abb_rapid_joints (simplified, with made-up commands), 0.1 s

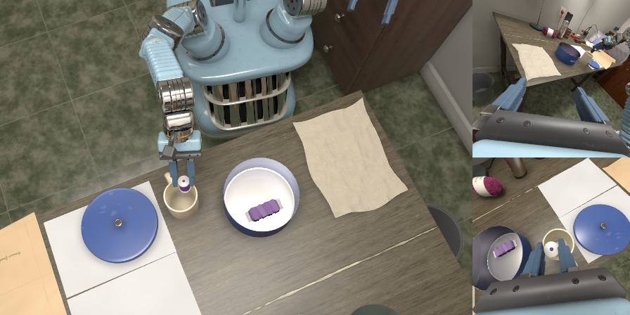R joints 8 35 43 35 122 -83 15, 678 -317 171, 61 -10 -79, -17 -99 -1, 28. L joints 12 -42 -4 119 37 57 128, 330 263 185, 79 -50 -37, -44 -87 24, 94. Torso joints 240. Camera 1023 -296 1280, -32 10 -94, 22 97 3
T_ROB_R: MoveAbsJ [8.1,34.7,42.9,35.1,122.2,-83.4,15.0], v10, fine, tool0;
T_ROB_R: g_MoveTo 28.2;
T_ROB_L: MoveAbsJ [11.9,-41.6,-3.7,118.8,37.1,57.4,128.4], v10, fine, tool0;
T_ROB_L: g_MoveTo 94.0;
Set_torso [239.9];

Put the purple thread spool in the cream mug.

T_ROB_R: MoveAbsJ [8.7,36.3,42.1,33.7,121.6,-83.2,14.9], v150, fine, tool0;
T_ROB_R: g_MoveTo 20.4;
T_ROB_L: MoveAbsJ [12.0,-41.6,-3.7,118.8,37.1,57.5,128.4], v10, fine, tool0;
